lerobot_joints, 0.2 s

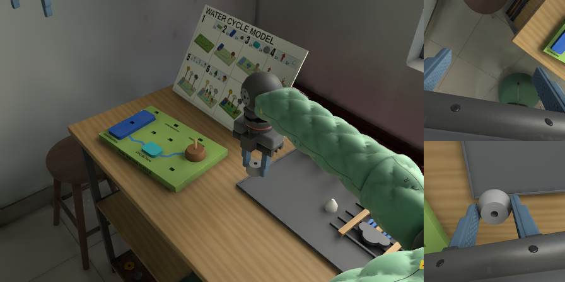R joints 90 39 -96 95 -91 85 -111, 836 -171 90, 0 -1 -100, -24 -97 1, 42. L joints 106 55 -93 77 -84 102 -158, 875 523 336, 0 0 -100, 0 -100 0, 110. Torso joints 564. Camera 123 -431 776, 69 36 -63, 47 -88 0
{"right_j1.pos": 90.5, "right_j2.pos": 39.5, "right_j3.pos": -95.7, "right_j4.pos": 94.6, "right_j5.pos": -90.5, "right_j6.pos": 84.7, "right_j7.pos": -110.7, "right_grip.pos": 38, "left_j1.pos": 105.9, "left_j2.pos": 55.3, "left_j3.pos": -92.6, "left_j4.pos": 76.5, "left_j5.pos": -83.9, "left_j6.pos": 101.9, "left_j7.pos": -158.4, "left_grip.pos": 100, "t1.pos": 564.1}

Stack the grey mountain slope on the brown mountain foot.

{"right_j1.pos": 90.7, "right_j2.pos": 34.9, "right_j3.pos": -95.0, "right_j4.pos": 92.5, "right_j5.pos": -90.3, "right_j6.pos": 85.0, "right_j7.pos": -108.1, "right_grip.pos": 31, "left_j1.pos": 105.8, "left_j2.pos": 55.4, "left_j3.pos": -92.6, "left_j4.pos": 76.6, "left_j5.pos": -83.9, "left_j6.pos": 101.8, "left_j7.pos": -158.3, "left_grip.pos": 100, "t1.pos": 565.7}
